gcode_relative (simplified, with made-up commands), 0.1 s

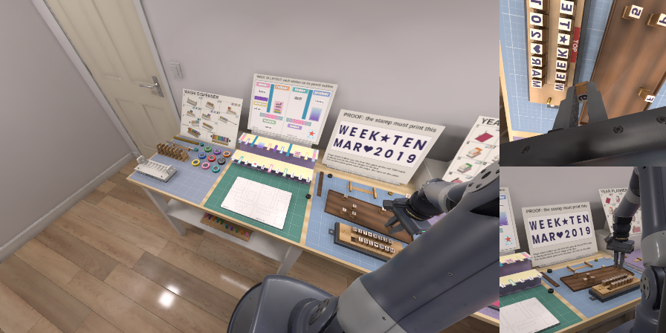R 446 -221 79, 1 -1 -100, 91 42 0, 14. Base. Camera 16 180 686, 65 24 -72, 35 -94 0

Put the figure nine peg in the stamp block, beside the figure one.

G91 G1 X-13.5 Y24.2 Z0.3 A0.2 B-0.1 C-5.6 S0.0
